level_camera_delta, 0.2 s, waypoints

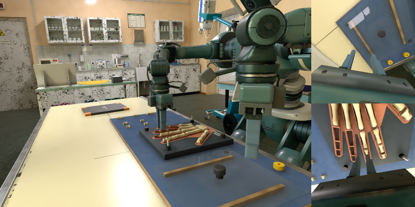R 11 236 723, 0 100 0, 37 0 -93, 17. L 174 165 362, 0 100 0, 41 0 91, 46. Base. Camera 1034, -1 21 98, 100 4 0

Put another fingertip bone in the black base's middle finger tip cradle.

R484488539500500500505 L500500500
